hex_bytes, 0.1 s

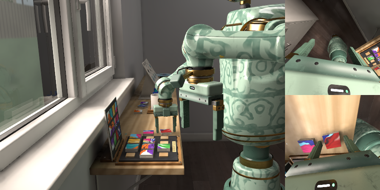R 93 459 1412, -1 100 0, 100 1 7, 70. L 134 240 735, 0 100 0, -50 0 87, 110. Base. Camera 480, -1 20 98, 100 4 0

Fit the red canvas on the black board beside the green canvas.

8077F88118008008009B3800800800800800800000800800800
